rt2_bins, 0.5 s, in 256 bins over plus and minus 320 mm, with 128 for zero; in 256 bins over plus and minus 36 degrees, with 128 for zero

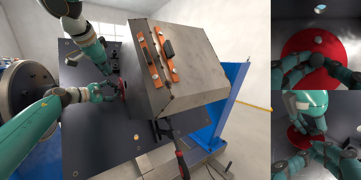R 579 115 1005, 71 -9 -70, 56 67 48, 0, tips 0 -6 144, 12 2 146, -12 2 146. L 644 100 901, 75 -64 -16, 40 26 88, 12, tips 0 18 145, 12 -15 145, -12 -7 146. Base. Head 0 20. Camera 201 0 1064, 94 0 -34, 0 -100 0

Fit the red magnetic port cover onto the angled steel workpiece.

0 128 128 128 128 128 128 254 128 128 128 128 128 128 128 128 128 144 128 133 126 127 128 255 128 128 128 128 128 128 128 128 128 128 128 128 128 128
